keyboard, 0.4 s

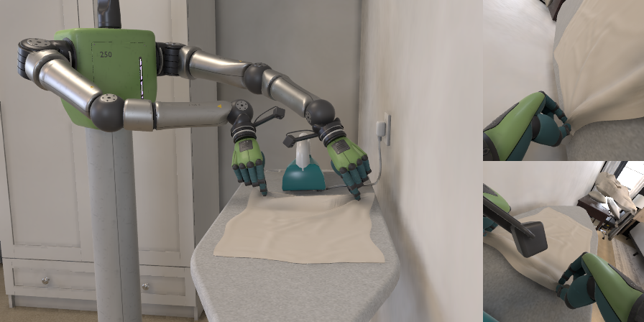R 51 309 1254, 26 97 -2, -7 0 -100, 0, tips 16 39 123, 17 53 123, 7 45 63, -10 43 56, -22 42 51. L 270 309 1206, 41 91 4, -8 0 100, 0, tips 16 -40 123, 16 -55 124, 6 -45 63, -10 -43 56, -22 -41 51. Camera 1219, 0 18 98, 100 1 0

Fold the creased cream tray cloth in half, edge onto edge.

R> a1 r57 w14 k1 q1 l1 thumb -1 -6 2 index -1 4 2 middle 0 -1 2 little 1 -1 1 L> a1 r59 w14 k1 q1 j1 thumb 0 5 1 index -1 -5 1 middle 0 -1 2 ring 0 0 1 little 0 0 1
